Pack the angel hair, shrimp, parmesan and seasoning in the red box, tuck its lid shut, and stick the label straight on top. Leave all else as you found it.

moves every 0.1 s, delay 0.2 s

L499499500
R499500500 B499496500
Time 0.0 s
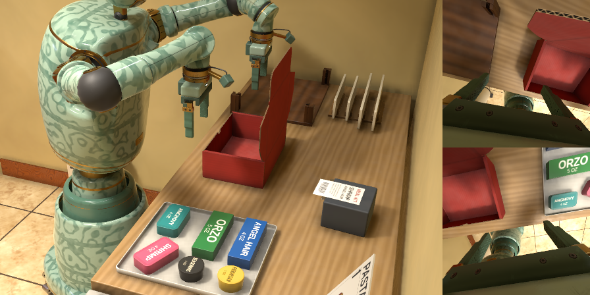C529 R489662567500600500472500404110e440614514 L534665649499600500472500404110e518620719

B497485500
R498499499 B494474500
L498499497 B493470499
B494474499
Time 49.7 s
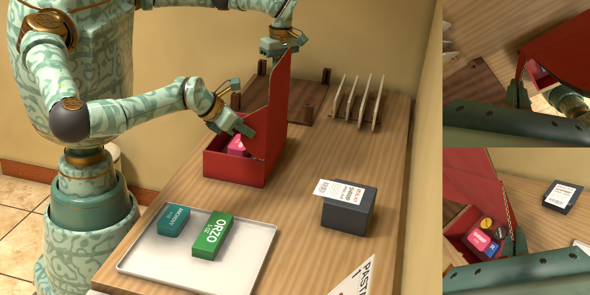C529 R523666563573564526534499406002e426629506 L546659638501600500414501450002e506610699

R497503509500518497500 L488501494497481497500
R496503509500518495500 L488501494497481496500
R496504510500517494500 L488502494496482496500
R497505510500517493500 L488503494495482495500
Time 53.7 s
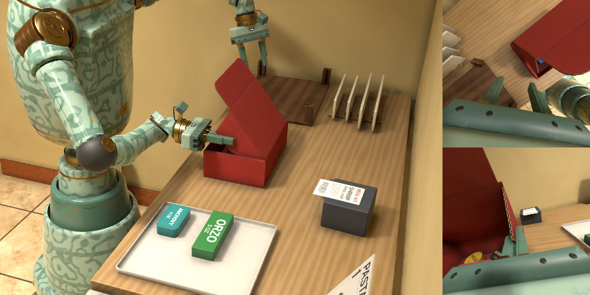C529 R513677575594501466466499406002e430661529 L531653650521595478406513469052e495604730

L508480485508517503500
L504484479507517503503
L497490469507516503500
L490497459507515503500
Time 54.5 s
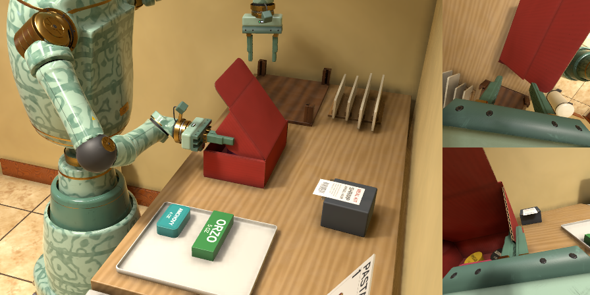C529 R513677575594501466466499406002e430661529 L533642629503600494402504520058e505594699

L493502480502506501500
hold
L500500500
hold
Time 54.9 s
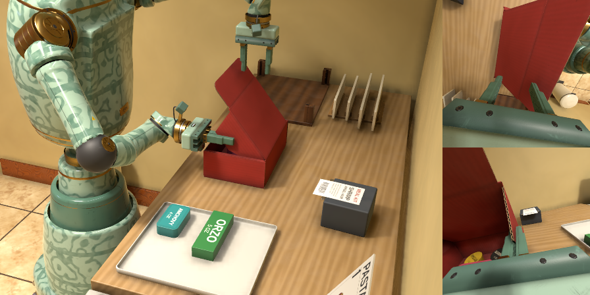C529 R513677575594501466466499406002e431661530 L528643614500600500406500534058e505594683

L498501500
L492507502
L486514505
L485519506
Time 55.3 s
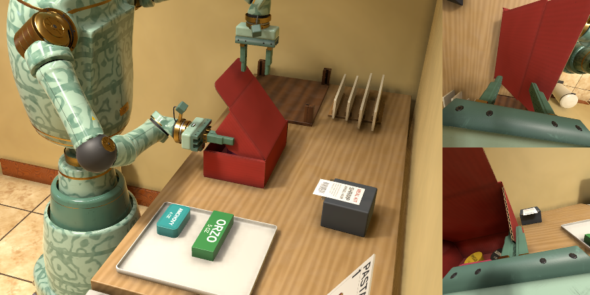C529 R513677575594501466466499406002e430661529 L527644614500600500406500534058e505594683

L487522505500501500500
L493526503
L499530501
L507530498
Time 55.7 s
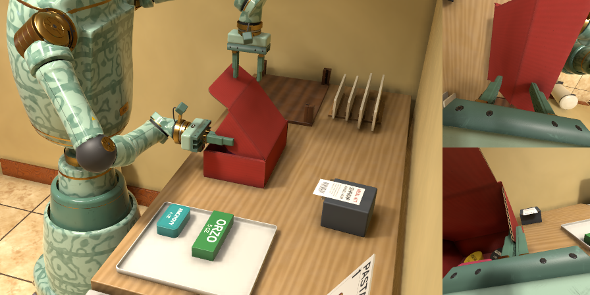C529 R513678575594501467467499406002e430661530 L521650616500600499406500534058e506598687

L512528496
L514526495
L513523496
L508515498
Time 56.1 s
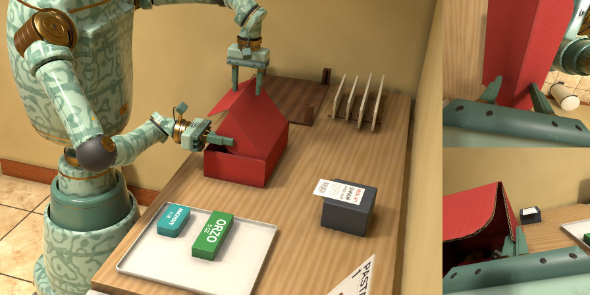C529 R513678575594501466466499406002e430661530 L523661615499600500406499535058e506605686

R500501500502500502520
L502502499500499498500
hold
R500500499
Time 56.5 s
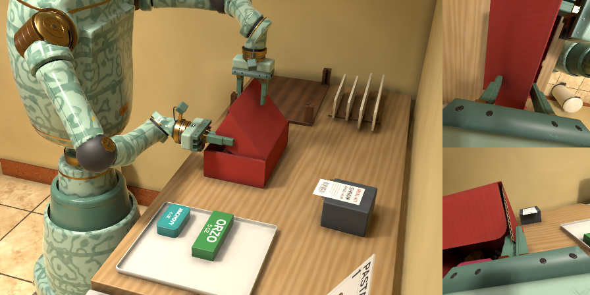C529 R513678575594502466466499406004e430661530 L526667614499600500406499535058e506609684

R497500500
R485499505
R469499510e486509501
R456498513499500500500e480512501
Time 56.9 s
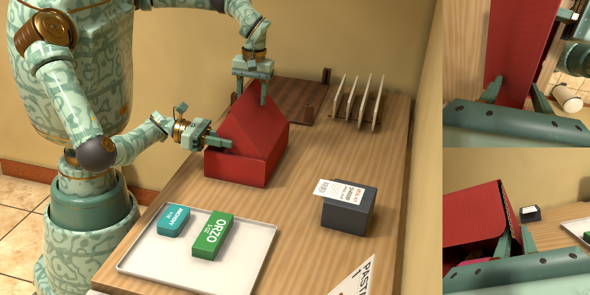C529 R512678575594503466466500406022e430661529 L526667614500600500406500534058e506609684

R453498511497499501500e477511499 L501501501499500499500
R465499495492497504500e481497484 L498506502498500494500
R481500476487495507500e487478468 L495511503496500488500
R493501465484494509500e491466461 L492516503495500484500
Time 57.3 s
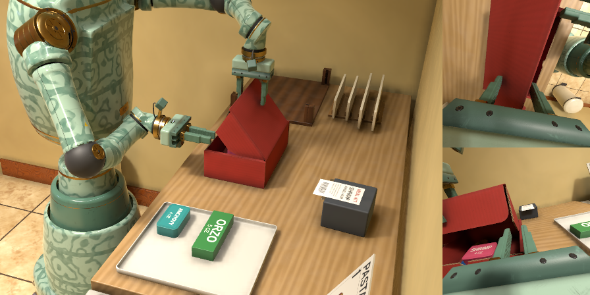C529 R496678580594504467467498406022e422665529 L526667614500600500406500535058e506609684

R500501463484494510500e492462463 L491519504494500482500
R506501465484494509500e494462469 L491521504493500482500
R511501469484494509500e497464475 L492521504493500482500
R517502473484494510500e502466481 L493521503493500483500
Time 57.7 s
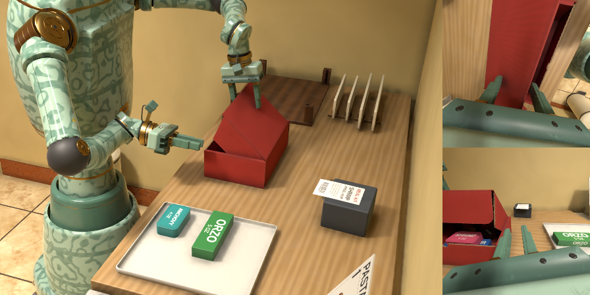C529 R491678567596510474477474406022e418653515 L522672615521597493409523534058e506612691

R524502477484494510500 L493520503494500485500
R531502482484493509500 L492514504498500496500
R536502485484493510500 L489509504503500508513
R539502487484494510500e522477500 L489507504506499516500
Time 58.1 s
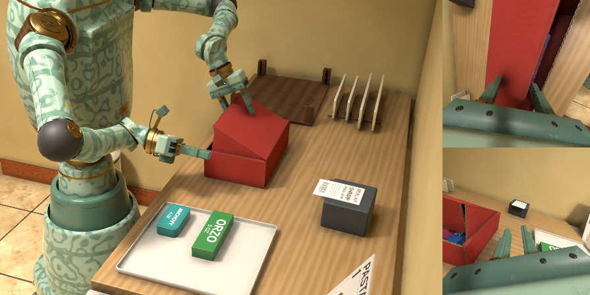C529 R498679555596517480490451413022e418639506 L519680616545588483418548530059e505619696

R540502488484494510500e525477503 L490506504507500518500
R541503489484493510500e526478505 L491506504507500519500
R540503489485493510500e525479507 L491506503507500519500
R539502488485494510500e525479509 L494508502506500518500
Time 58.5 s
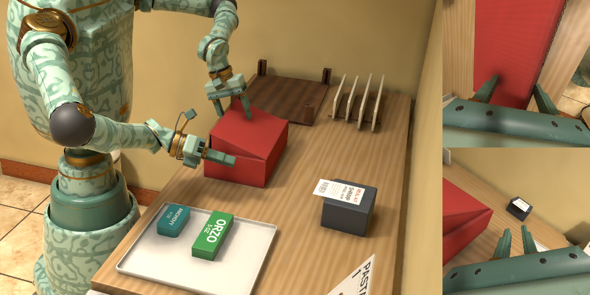C529 R515680549595526484506431427022e427630506 L515683618530595489411532533072e505619695

R539501488484494510500e527478512 L496509501505500515500
R540502488484493510500e528479515 L498511501504500510500
R541503488484493510500e529480519 L499512501502500506500
R540503488484494510500e529484522 L499508501
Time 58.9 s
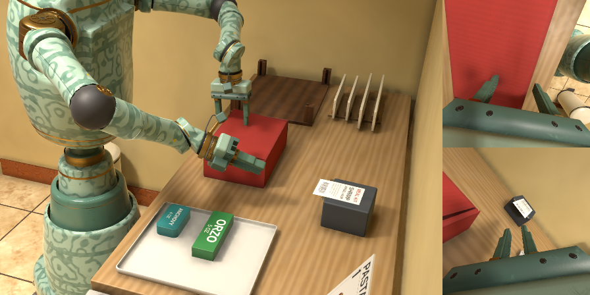C529 R532681544592536485523419446022e438621510 L513686619505600497406506535072e506619691

R539503490485494509506e528490524
R535506496487495508500e524498524
R528508501490496506500e519506522 L499504501501500501500
R516507504494498504500e512507515
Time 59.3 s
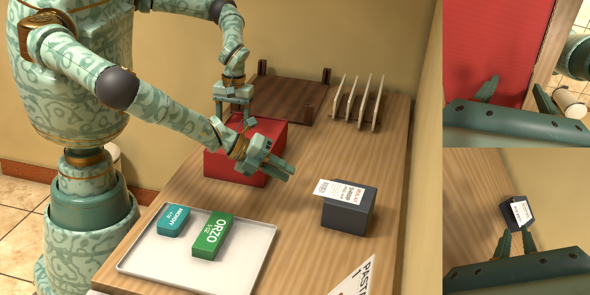C529 R549683539588545485539413469022e450615519 L513688619501600499406501535072e505620690

R506504502
R501503501
hold
hold
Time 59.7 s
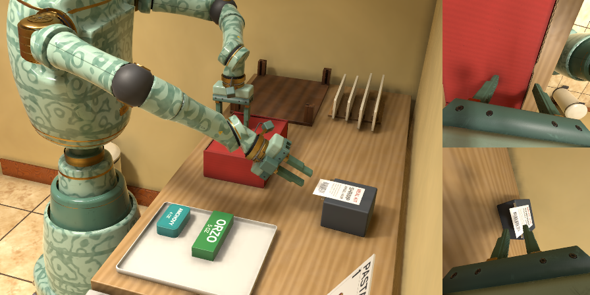C529 R558685540586549484545413480028e455617526 L513688619501600499406501535072e505620690

hold
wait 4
R510510500500499501500 L500490501
R519519500 L504477502501500501474
R523516498500499500500 L521473503
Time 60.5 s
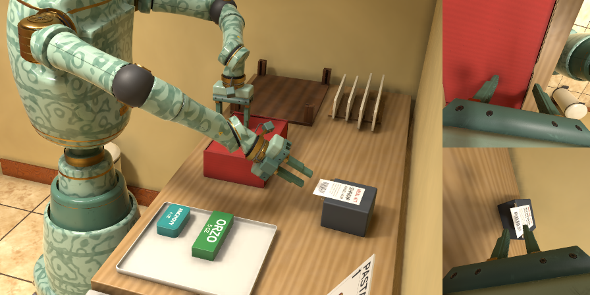C529 R558685540586549483545413479028e455617526 L513688619501600499406501535072e505620690

R520507494 L537479504500500501460
R512502495 L546488505500500501472
R505500498500500500472 L549494505500500500470
L543498505
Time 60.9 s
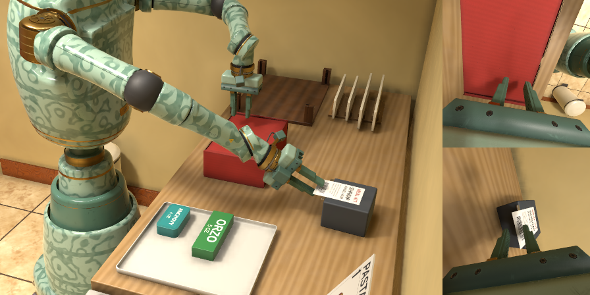C529 R566691538586549485546414480028e460624535 L521680620500600500406500535030e506615690

R498499501 L534498504
R496504501 L521501502
R494496503
R492484504e496482489
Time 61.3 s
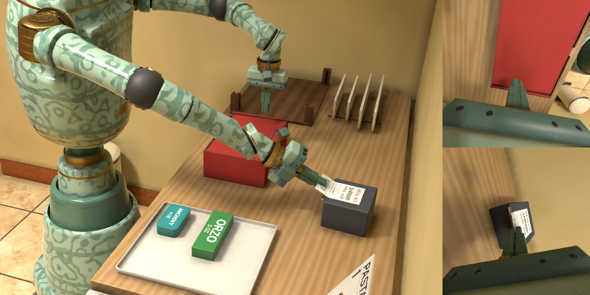C529 R568688538587546484543412481000e461623535 L539678622499600500406499535000e506616686

R490472505e495476486
R490466505
R489466505 L500500500
R490468504
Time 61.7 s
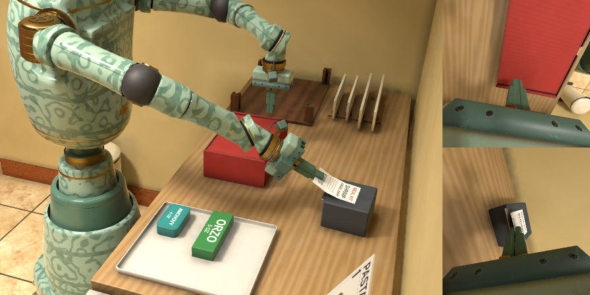C529 R566682539586549484545413480000e459617531 L541678622500600500406500535000e506616685

R491473504
R494483503
hold
hold
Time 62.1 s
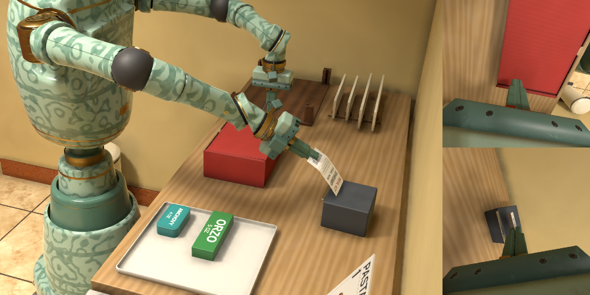C529 R562669541586549484546413480000e456606525 L541678622500600500406500535000e506616685

R500500500
R498500502
R491500513499499499500
R483500525499499497500e497503496
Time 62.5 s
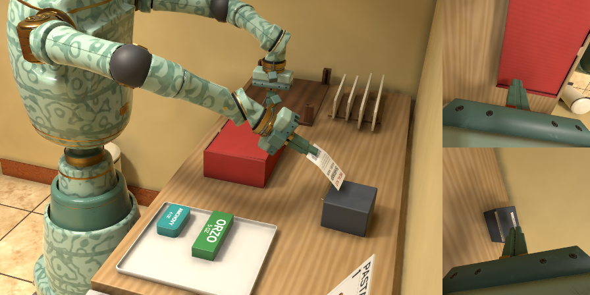C529 R561667541586549485546414480000e455605525 L541678622500600500406500535000e506616685

R476500536498499496500e497506496
R472501541498499495500e498508498
R470502544498499495500e501511501
R470501545498499495500e504513505
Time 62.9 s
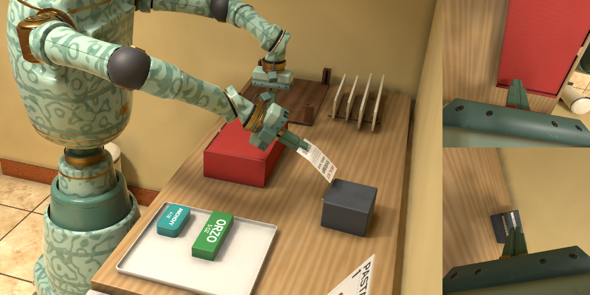C529 R555668550587546485544412482000e454606523 L541678622500600500406500535000e506616685

R470502545498499495500e506515508
R470501545498498495500e507517511
R469502545498498495500e509520515
R470502544498499495500e510522517
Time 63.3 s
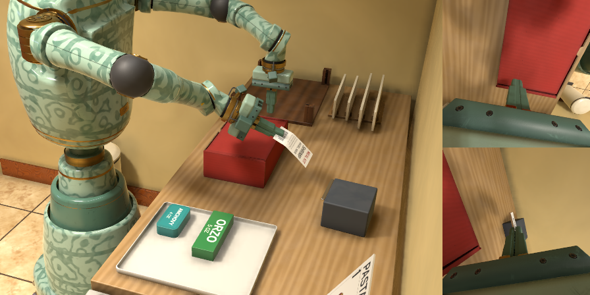C529 R542668569591540485537409485000e455611525 L541678622500600500406500535000e506616685

R470502544498499495500e510526521
R470502545498499495500e509529524
R470503544498499495500e508531526
R472505541499499495500e505533527
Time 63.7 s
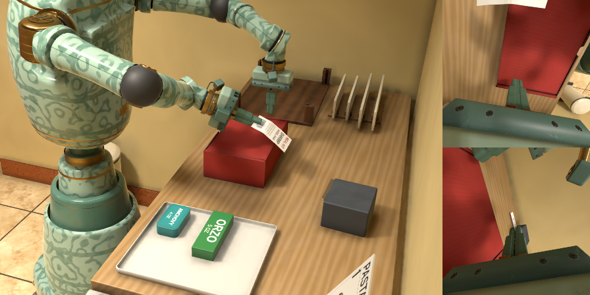C529 R529669587593533486531406488000e459620532 L541678622500600500406500535000e506616685

R478514531499499496500e501531524
R484523520e498526519
R489527510e497520513
R493525504e497515508
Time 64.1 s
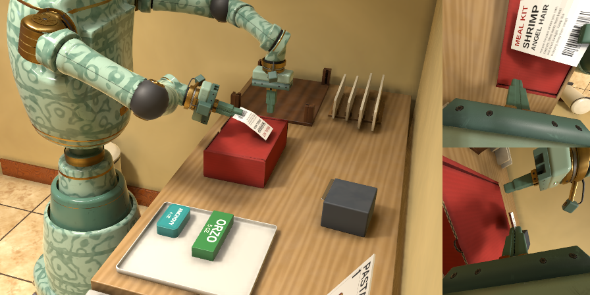C529 R518672604596527487525404491000e461634543 L541678622500600500406500535000e506616685

R494521502e497512505
R494518502e497510505
R496510501
hold
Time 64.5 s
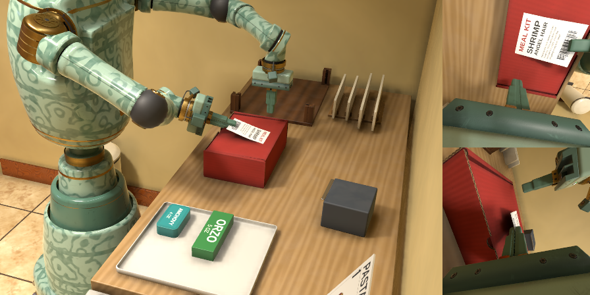C529 R514683607596526487525404491000e460641547 L541678622500600500406500535000e506616685

hold
L493502485
L487506469
L482508458
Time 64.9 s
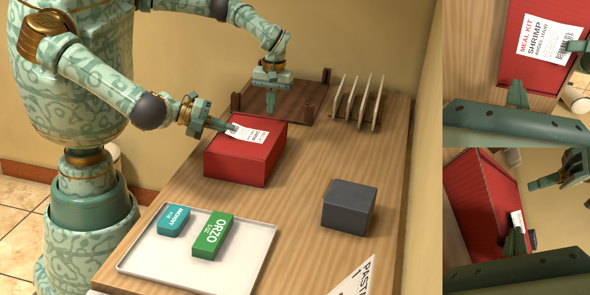C529 R514685607596526487525404491000e459642547 L541678622500600500406500535000e506616685

L481510455
L485515465
L490519478
L495518490
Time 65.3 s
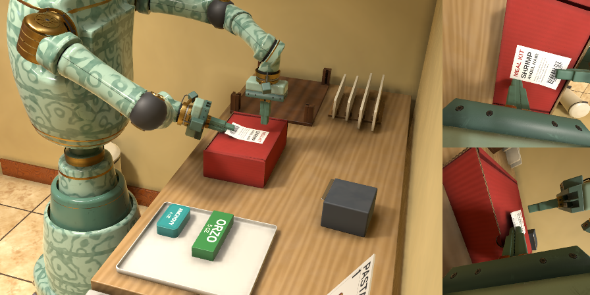C529 R514685607596526487525404491000e459642547 L535681606500600500406500535000e503618671

L498513497
L500506500
R499499501500500500514
R499497501
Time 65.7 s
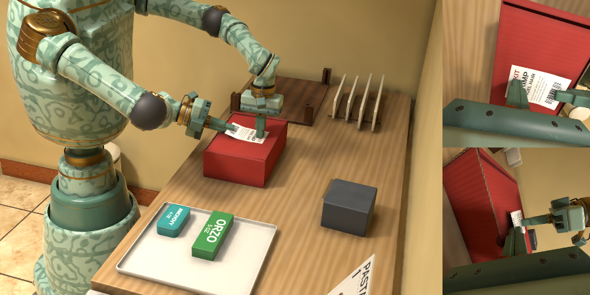C529 R514685607596526487525404491000e459642547 L532688600500600500406500535000e501622665

R496499501
R486499502
R474498501500499501504
R474491487500498500500e490501480
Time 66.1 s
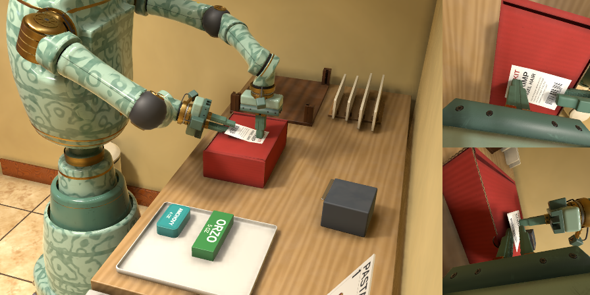C529 R514684607596525487524403492014e459642547 L532688600500600500406500535000e501622665

R479485470501497500504e490485465 L500504500
R486479459501496500500e489471455 L500499500
R490478456500496500500e487463454 L497494501e503493504
R492479460500496500500e486462460 L485492505
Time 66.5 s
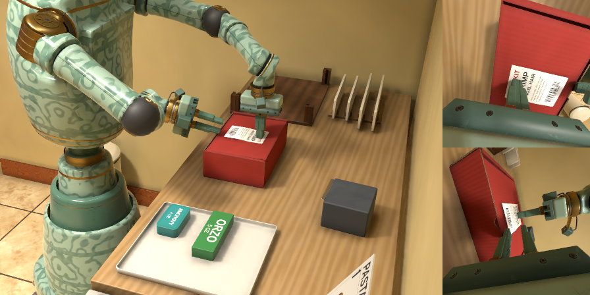C529 R504680602596525490525403492021e455642539 L532688600500600500406500535000e501622665

R493482468500497500500e486467469 L473494510
R496489482 L476502510
R499496493500500500503 L488507506
L496509502
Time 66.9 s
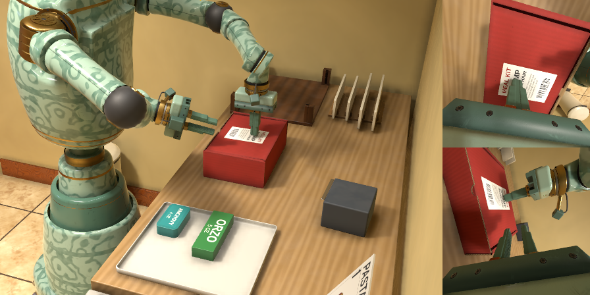C529 R500672585596526496526404493021e450627522 L526686602500600500406501535000e503620670

L499508500
hold
hold
L499499500
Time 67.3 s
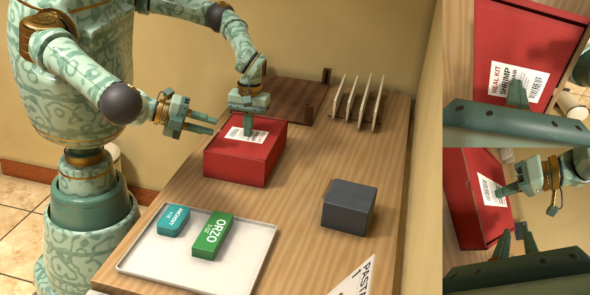C529 R500671584596526496526404493024e449625521 L523688604500600500406501535000e503621672

L497494501
L484492506
L472495511
L476502509
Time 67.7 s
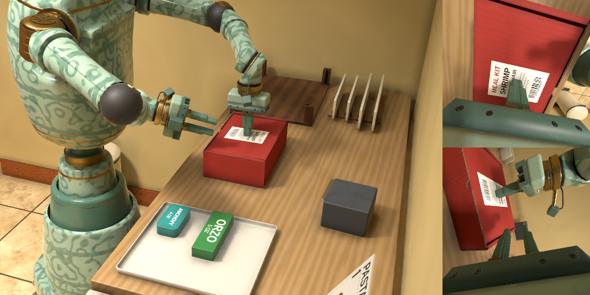C529 R500672583596526496526404493024e449625521 L523687604500600500406500535000e504620672

L488507504
L497509501
L499507501
L499505501
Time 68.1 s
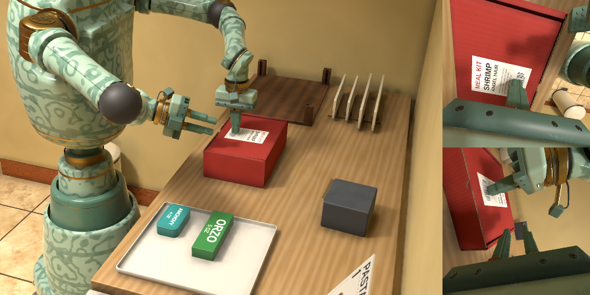C529 R500671584596526496526404493024e449625521 L514687607500600500406501535000e505620677

hold
hold
hold
R501491495 L500492502
R501482489 L502479504500500500514
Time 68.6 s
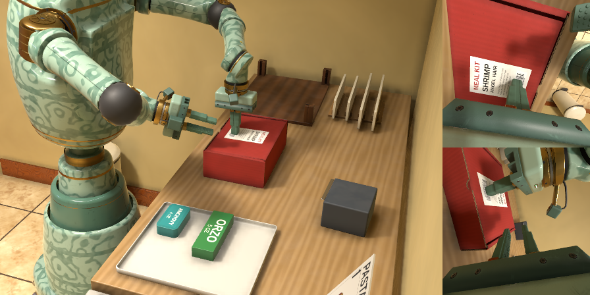C529 R500672583596526496526404493024e449625521 L514688607501600500406501535000e504620677

R501477487 L508467511
R501477487 L514464520500500500516
R501478488 L520465527
R501480489 L522469528500500501510
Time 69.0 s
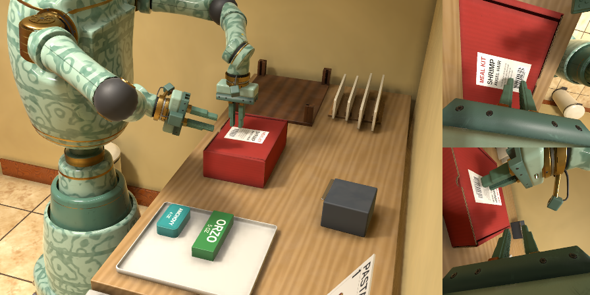C529 R500666580596526496526404493024e446620517 L516681609501600499406501535014e506615680

R501487493 L519474525
R500495497 L515479520
L508488512501500500500
L503496504
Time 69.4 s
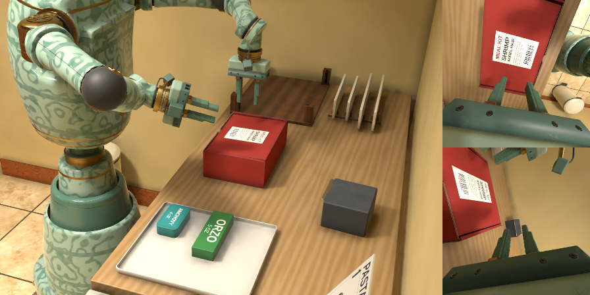C529 R501658575596526496526404493024e442613512 L524668620500600499406500534040e506608690

hold
hold
hold
hold
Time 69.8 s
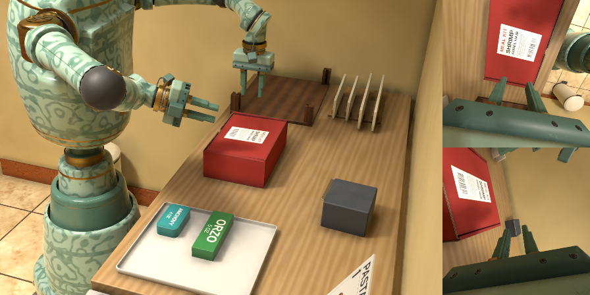C529 R501658575596526496526404493024e442613512 L526665623500600500406500534040e506606692

hold
hold
hold
hold
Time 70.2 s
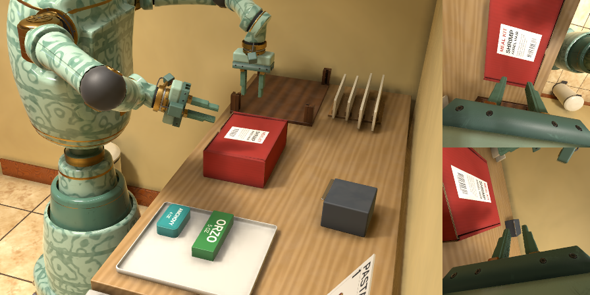C529 R501658575596526496526404493024e442613512 L526665623500600500406500534040e506606692

hold
hold
hold
hold
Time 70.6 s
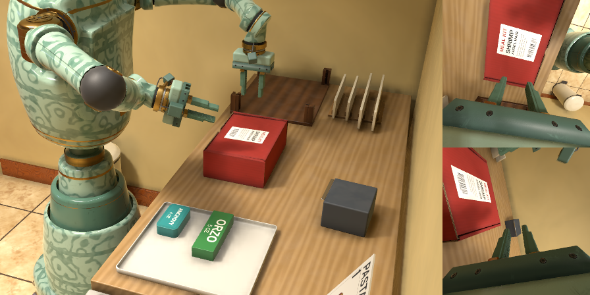C529 R501658575596526496526404493024e442613512 L526665623500600500406500534040e506606692

done
